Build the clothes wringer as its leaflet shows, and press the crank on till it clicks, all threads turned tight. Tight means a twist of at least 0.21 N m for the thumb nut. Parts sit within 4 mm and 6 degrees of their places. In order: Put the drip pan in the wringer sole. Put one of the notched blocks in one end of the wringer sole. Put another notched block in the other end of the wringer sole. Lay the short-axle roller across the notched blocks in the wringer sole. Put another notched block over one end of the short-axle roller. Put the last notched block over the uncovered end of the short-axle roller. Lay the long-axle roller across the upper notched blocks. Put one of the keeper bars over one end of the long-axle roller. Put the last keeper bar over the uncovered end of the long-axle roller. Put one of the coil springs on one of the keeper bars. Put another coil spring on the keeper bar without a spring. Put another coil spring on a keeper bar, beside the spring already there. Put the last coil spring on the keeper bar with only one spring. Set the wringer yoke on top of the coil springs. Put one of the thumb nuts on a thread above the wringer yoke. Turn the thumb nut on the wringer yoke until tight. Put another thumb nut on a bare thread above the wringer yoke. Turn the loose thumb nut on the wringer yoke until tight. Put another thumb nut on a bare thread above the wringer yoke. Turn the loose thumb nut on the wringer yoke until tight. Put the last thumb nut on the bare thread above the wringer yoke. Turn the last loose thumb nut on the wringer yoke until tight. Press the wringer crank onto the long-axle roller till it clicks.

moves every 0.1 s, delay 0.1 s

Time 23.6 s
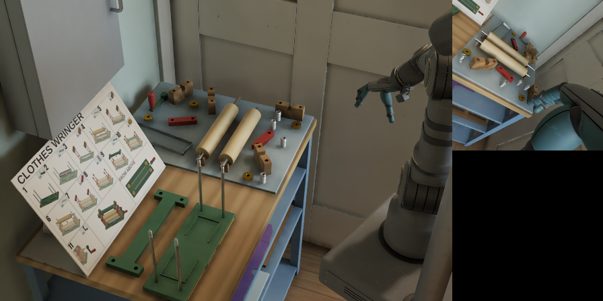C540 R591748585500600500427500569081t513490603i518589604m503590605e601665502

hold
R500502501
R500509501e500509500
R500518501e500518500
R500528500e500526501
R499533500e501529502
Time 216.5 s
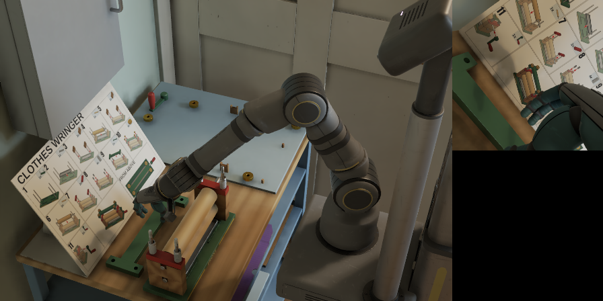C540 R452789534506599515408500539040t513513605i518566605m503565605e537693522

R489529510
R494517506
hold
hold
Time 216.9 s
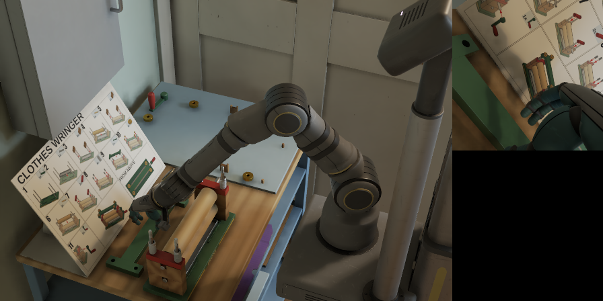C540 R449798537507598516408500539040t513513605i518566605m503565605e529698521

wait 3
R500500500
hold
hold
R500499500
hold
hold
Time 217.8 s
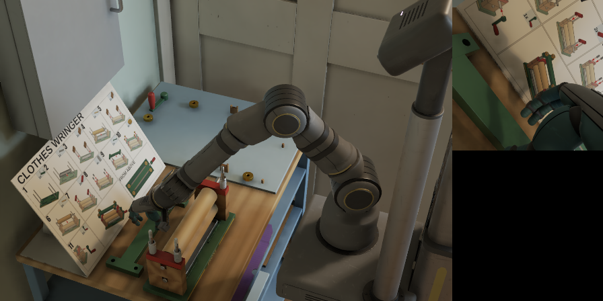C540 R449799537506598516408500539040t513513605i518566605m503565605e528699521

hold
R500502500
R500505500
R500510500
R500513501
R500514501
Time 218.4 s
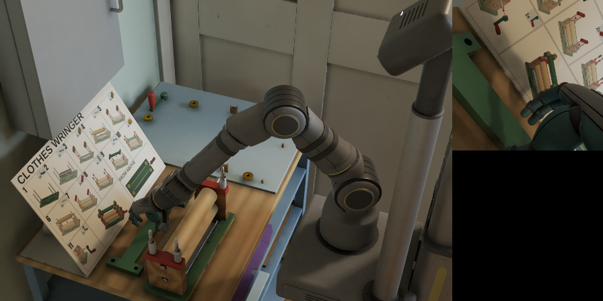C540 R449800537506598516408500539040t513513605i518566605m503565605e528699521

R500512501
R500508501
hold
hold
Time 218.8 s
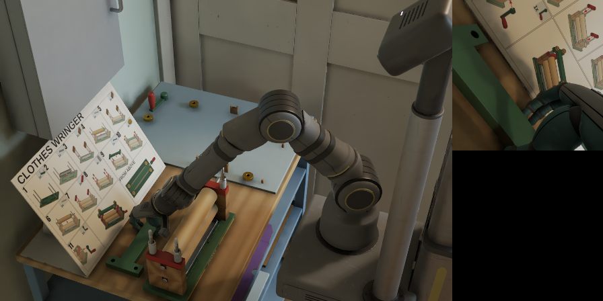C540 R448804537506598516408500539040t513513605i518566605m503565605e526701519

hold
hold
Rt500506500i500495500m500495500
R500500500
Rt500506500i500495500m500495500
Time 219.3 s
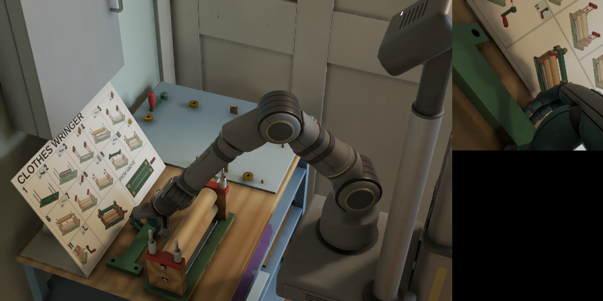C540 R448804537506598516408500539035t513515605i518563605m503563605e525701519

Rt500501500i500499500m501500500
Rt500505499i500497499m500499499
Rt501509498i499494499m500497499
Rt501510498
hold
Ri500494499
hold
R500497501
R501493501
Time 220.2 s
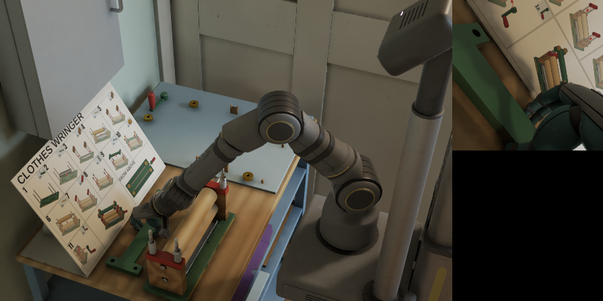C540 R448804537506598516408499539032t513517604i518561605m503562605e525701519

R501483501
R502473500
R503460499
R505449497
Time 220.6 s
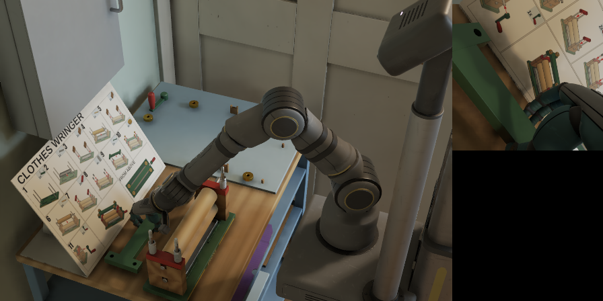C540 R449800537506598516408499539032t513517604i518561605m503562605e527700520

R508439496
R510432495
R511429494501500499500
R512427493
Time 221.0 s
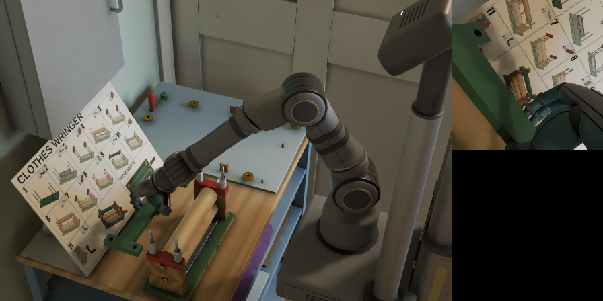C540 R451782536506599516408499539032t513517604i518561605m503562605e537693523

R514428492
R516430491
R522437487501500499500
R529446483
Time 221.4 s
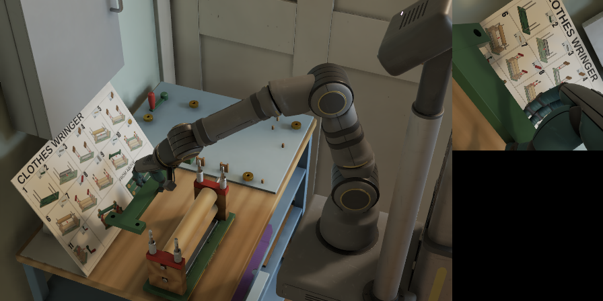C540 R455760533506598517408499539032t513517604i518561605m503562605e549687523

R538461478502500499500
R544477474502501499500
R545492474503501498500
R540503476
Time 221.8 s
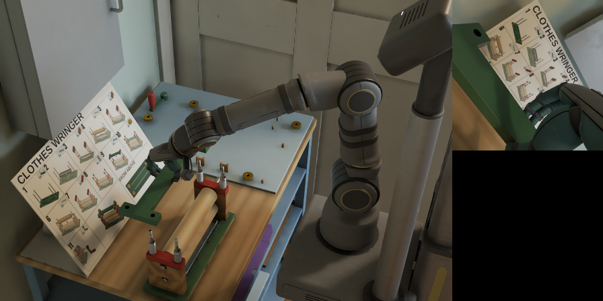C540 R466749526507598519408499539032t513517604i518561605m503562605e562685520

R529510483
R519512489
R510509495
hold
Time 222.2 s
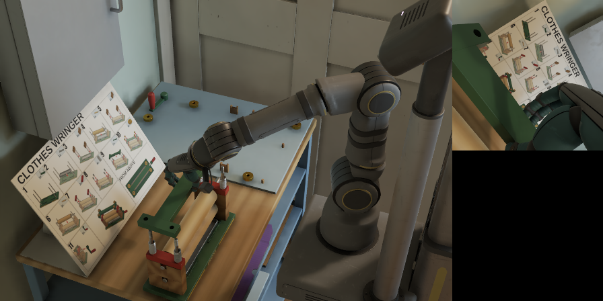C540 R475751521508597521408499539032t513517604i518561605m503562605e571684519

hold
hold
hold
R500503500501499499500
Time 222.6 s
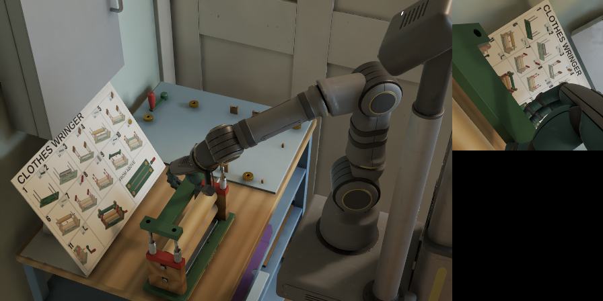C540 R476752520508597521408500539032t513517604i518561605m503562605e571684519

R500505500501498499500
R500507500
R500507501
R500506501t499509499
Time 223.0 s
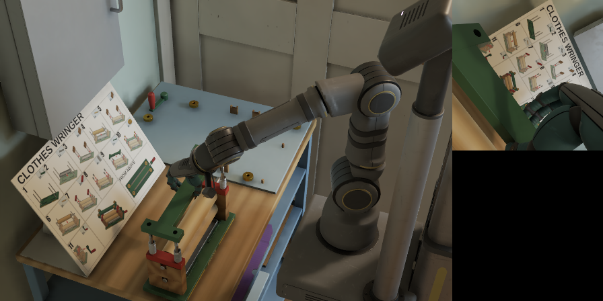C540 R476753520509597522407500538032t513517604i518561605m503562605e571684519

R500506501
R499505501
R499505501
hold
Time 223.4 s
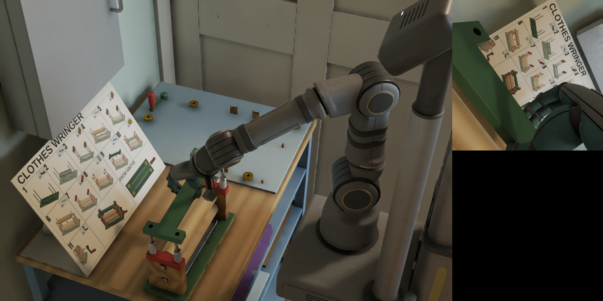C540 R476755520509597522407500538032t512517605i518561605m503562605e570684519

hold
hold
hold
R500494500503502499500
R500490499505503498500
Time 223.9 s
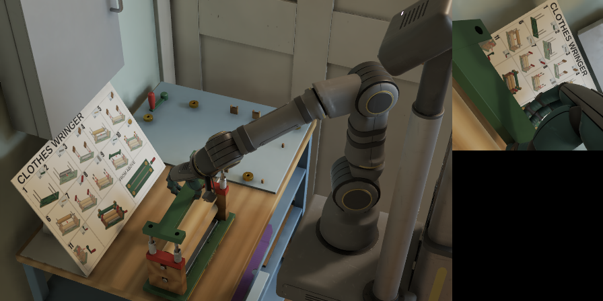C540 R476756520509597522407500538032t512517605i518561605m503562605e570684519

R500491499505503498500
R500496500t501509498m500496499
R500502501
R499504501
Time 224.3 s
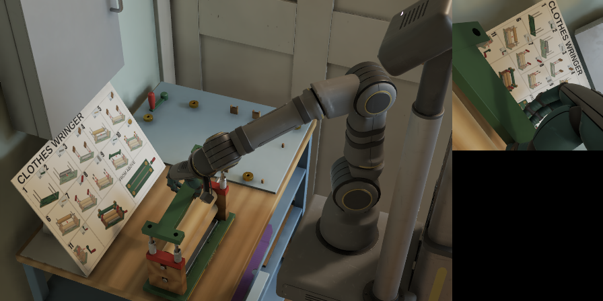C540 R476754520511596526408500540032t512517605i518561605m503562605e568684519

R500505501
R500505501
hold
hold
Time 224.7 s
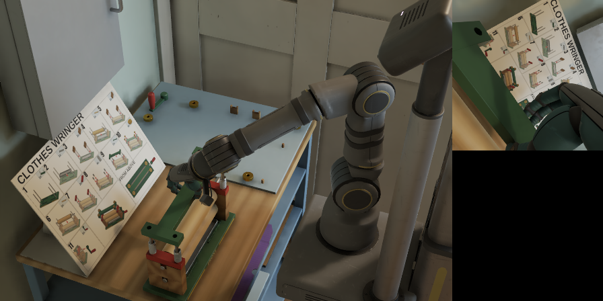C540 R476756520511596526409500540032t512517604i518561605m503562605e568684519

hold
hold
R499501501499499501500
R499501501498499502500
R499502501497499502500
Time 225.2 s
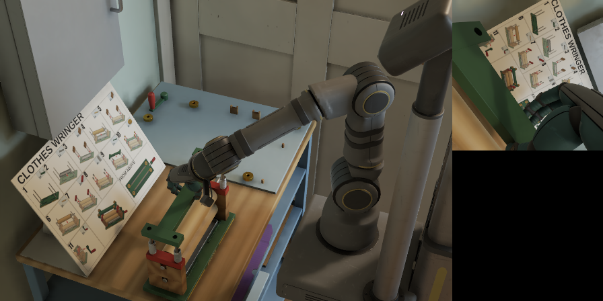C540 R476756520511596526408500540032t512517604i518561605m503562605e568684519

R500503501497499501500
R500503501497499501500
R500504502497500501500
R500505502497500501500
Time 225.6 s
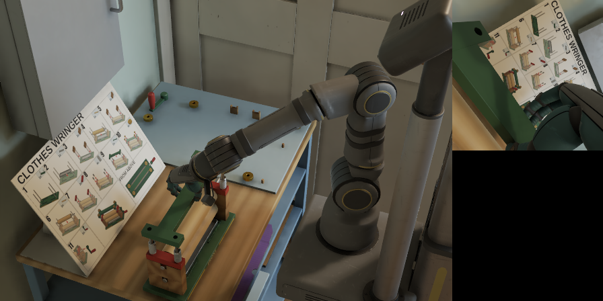C540 R476757520509597523408500539032t512517604i518561605m503562605e568684519

R500507502497500501500
R500508501
R500509501
R500509501
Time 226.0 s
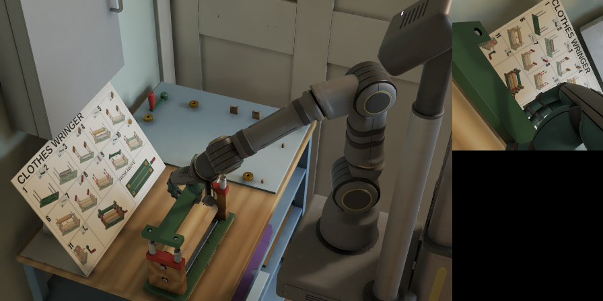C540 R476760520508598520408500539032t512517604i518561605m503562605e569684519

R500509501
hold
hold
hold
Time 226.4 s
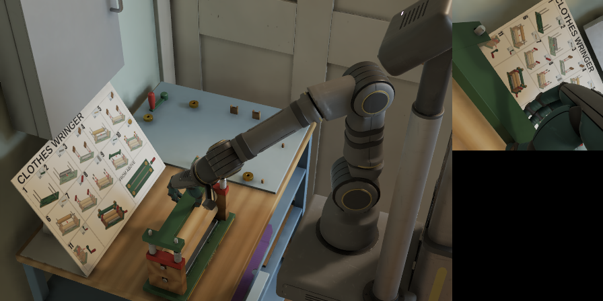C540 R476762520508598520408500539032t512517604i518561605m503562605e568684519

hold
R500503501499500501500
R500506501498500501500
R500508501t502509499
R500508501
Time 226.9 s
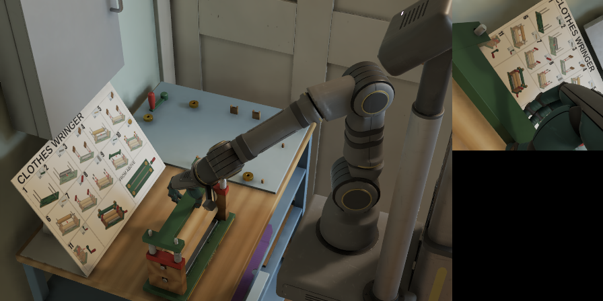C540 R476763520508598519408499539032t512517604i518561605m503562605e567684519

R500506501
hold
hold
hold
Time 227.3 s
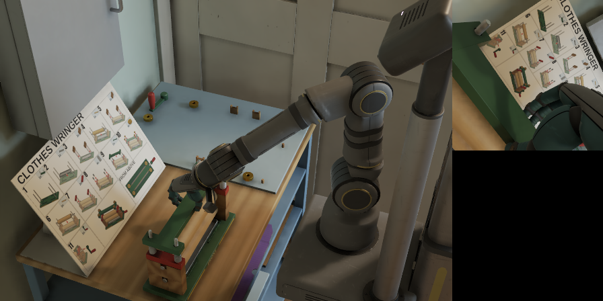C540 R476765520507598518408499539032t513517605i518561605m503562605e567684519

R500497501t500507499i500496499m500498499
R500492502t500502500i500499500m500499500
R497483507499500500500t500499500i500501500m500501500
R494475515499500499500t500499500i500501500m500501500
R489471530498499496500t500498500i500502500m500502500
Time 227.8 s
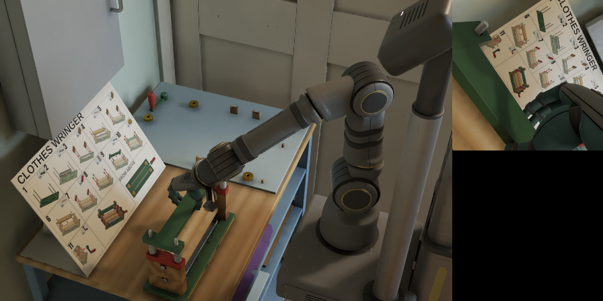C540 R476764521507598518408500539034t513516605i518562606m503562605e567684519

R485471545496497493500t500497500i500504500m500504500
R484477561494493491500t500495500i500506500m500505500
R487484573492489490500
R495496580491484491500
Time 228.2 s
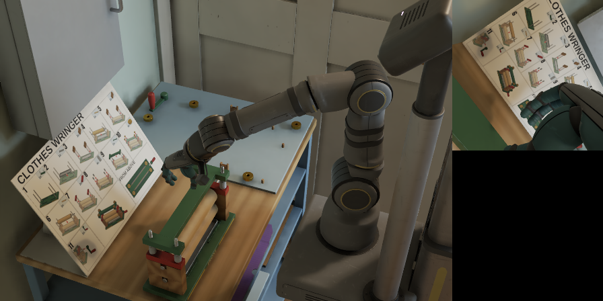C540 R472755531513598515407506537040t513513605i518566605m503566605e567684520

R505507581490479493500
R517522575490473497500
R527534568490469500500
R536544559491467504500
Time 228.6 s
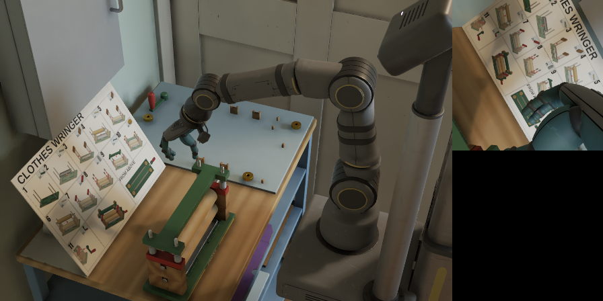C540 R473756555520598508403518517045t513511605i518568605m503568605e561685525

R544550552492465507500
R550552544493464509500
R554552539494462510500
R557551533494462510500
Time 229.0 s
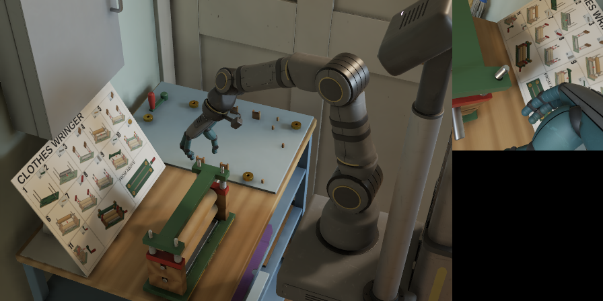C540 R485770571513599504403514481045t513511605i518568605m503568605e556686531

R558550528495462509500
R554547522496466507500
R548543518497470505500
R537536512498477503500
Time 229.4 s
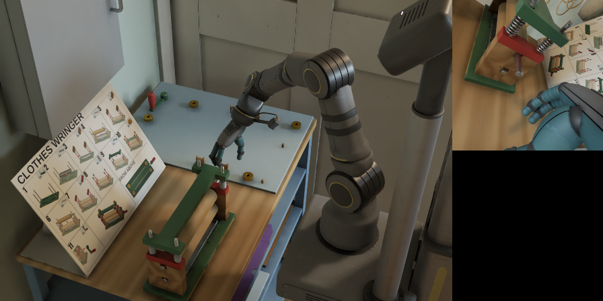C540 R502786581503600501417503445045t513511605i518568605m503568605e551691543

R526528508499484502500
R514518504
R507509502500496500500
hold
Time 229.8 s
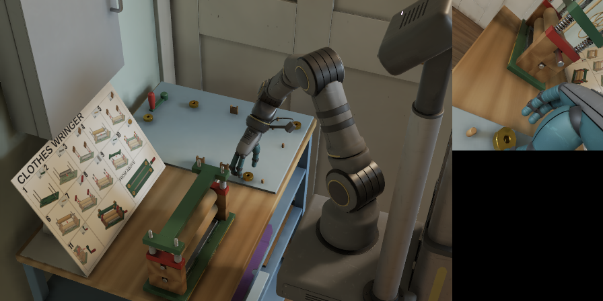C540 R512796584499600500430499429045t513511605i518568605m503568605e548695552

hold
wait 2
R499502500t500502500i500499500m501499500
R499505500t500506499i500497500m501498500
R499509500t500504500i500498500
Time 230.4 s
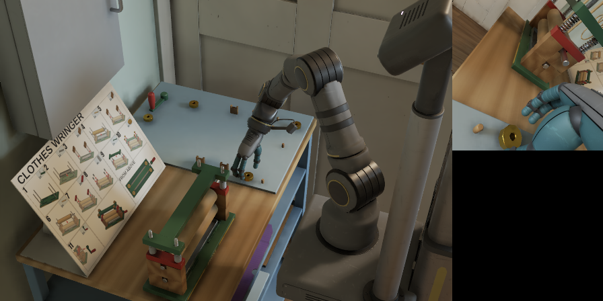C540 R512797584500600500431500428045t513511605i518568605m503568605e548696552

R500512500m500499500
R500512500t500506499i500496499m500498499
R500511501t500501500i500499500m500499500
Rt500505499i500496500m500498500
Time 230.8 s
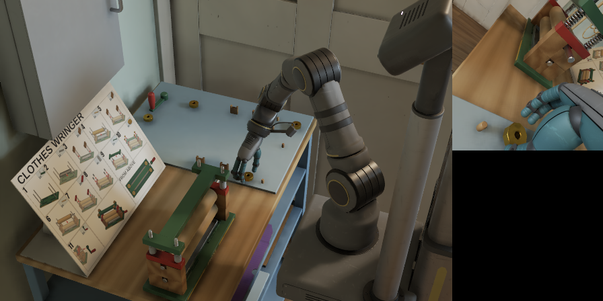C540 R512800584500600500431500428037t513516605i518566605m504566605e547697554

Rt500497500i500500501
hold
Ri500501500
hold
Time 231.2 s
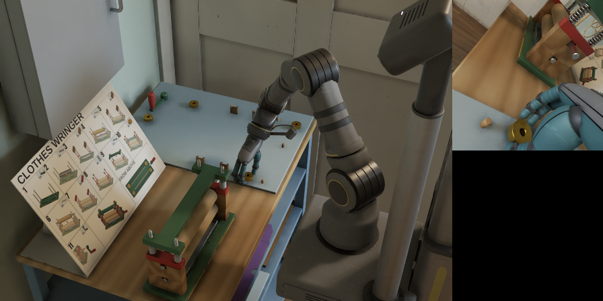C540 R512802584500600500431500428035t513516604i518564606m504564605e547698555

R500500500
Rt500503500i500496500m500498500
Rt500505500i500495500m500495500
Ri500494500
Rt500504500i500494500m500495500
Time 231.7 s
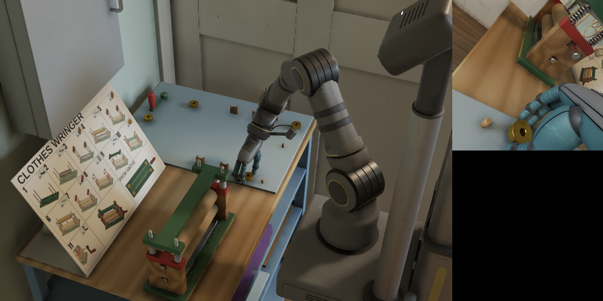C540 R512802584500600500431500428030t513518604i518560606m504561605e547698555

Rt500504500i500494500m500495500
R499500500500499500500t500501500i500496500
Rt500499500i500498499m499500500
Rt500506499i500495499m500499500
